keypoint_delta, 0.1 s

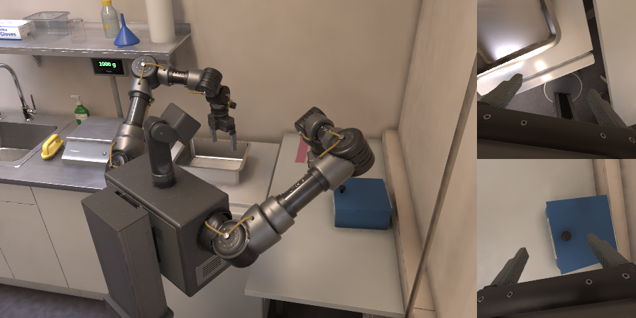R 299 862 1245, 34 87 34, 94 -32 -12, 100. L -92 842 1437, 5 100 -5, 67 -7 -74, 110. Base. Camera 1055, -2 54 84, 100 4 0

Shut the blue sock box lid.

R499465464473505484496517479 L500500500503499496497500503 B500500500
